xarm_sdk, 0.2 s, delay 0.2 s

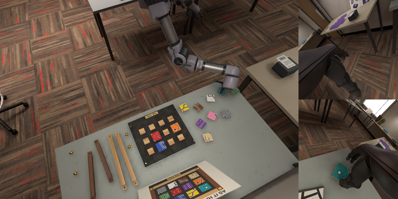R 528 -278 50, 0 -1 -100, 36 93 0, 61, tips 15 9 124, 24 85 125, 5 85 125, -11 40 66, -27 38 59. L 230 320 121, 0 0 -100, -100 0 0, 96, tips 15 12 123, 26 -105 124, 5 -106 125, -16 -106 122, -40 -102 103. Base. Camera 230 -1007 1031, -16 47 -87, 97 25 -5
right.set_servo_cartesian([527.7, -277.6, 49.8, -179.7, 0.1, 159.1])
right.set_gripper_position(543)
right.move_thumb(15.2, 8.7, 124.2)
right.move_index(24.0, 85.1, 125.0)
right.move_middle(5.0, 85.2, 125.2)
right.move_ring(-11.3, 40.3, 65.9)
right.move_little(-27.1, 37.8, 59.1)
left.set_servo_cartesian([229.8, 319.5, 120.6, -179.7, -0.1, -89.9])
left.set_gripper_position(850)
left.move_thumb(15.0, 12.0, 123.1)
left.move_index(25.9, -105.5, 124.4)
left.move_middle(5.0, -106.2, 125.3)
left.move_ring(-16.1, -106.3, 121.7)
left.move_little(-39.7, -102.0, 103.2)
base.move(0.0, 0.0, 0.0)

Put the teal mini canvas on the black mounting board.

right.set_servo_cartesian([527.6, -277.4, 19.2, -179.7, 0.1, 158.6])
right.set_gripper_position(439)
right.move_thumb(15.2, 16.9, 124.2)
right.move_index(23.0, 77.4, 125.0)
right.move_middle(5.0, 78.6, 125.2)
right.move_ring(-11.5, 40.1, 65.3)
right.move_little(-27.1, 37.8, 59.2)
left.set_servo_cartesian([229.7, 319.7, 120.7, -179.7, 0.0, -89.9])
left.move_index(25.9, -105.4, 124.4)
base.move(0.1, -0.1, 0.0)
